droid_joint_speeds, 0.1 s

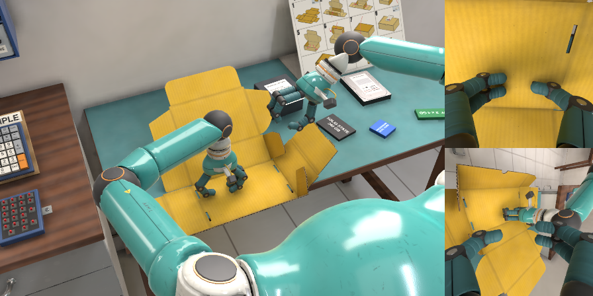R joints 97 75 -61 104 126 -61 -46, 499 -94 213, -2 71 -71, -1 71 71, 46, tips 0 -32 130, 12 31 131, -12 31 130. L joints 97 40 -74 86 81 -84 -23, 530 57 4, 0 -1 -100, 0 100 -1, 34, tips 0 26 130, 12 -25 132, -12 -26 132. Torso joints 406. Base. Camera -260 326 952, 69 -24 -69, -37 -93 -4

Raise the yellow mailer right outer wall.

[0.61, -0.43, -0.44, -0.11, -0.73, -0.42, 0.76, 0.70, 0.000, 0.000, 0.000, 0.000, 0.000, 0.000, 0.000, 0.000, 0.000, 0.27, 0.14, 0.24, 0.15, 0.27, -0.36, 0.05, 0.52, 0.000, -0.010, -0.014, 0.000, -0.018, -0.008, 0.000, -0.011, -0.008, 0.002, 0.000, 0.000, 0.00]
